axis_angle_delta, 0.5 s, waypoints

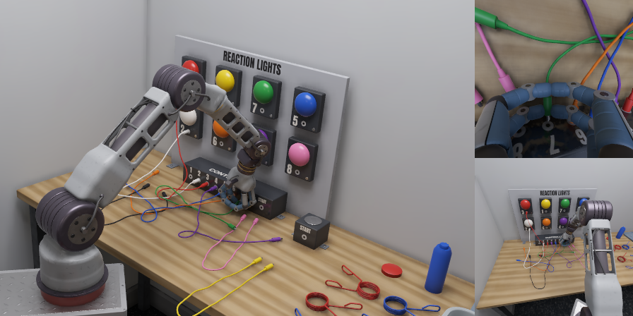R 675 -497 22, 21 18 -96, 71 65 27, 0, tips 18 -8 127, 18 2 127, -18 3 129, -18 -21 130. Base. Camera -925 -73 893, 89 -24 -39, -23 -97 8

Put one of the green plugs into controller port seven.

position: -0.5 0.6 0.0; rotation: -0.15 0.85 -0.50 3.0; gripper: 0.0; thumb: 0.0 0.7 -0.4; index: 0.0 -1.1 -0.9; middle: 0.0 -1.4 -1.1; ring: 0.0 1.8 -0.9
base: 0.0 0.0 0.0
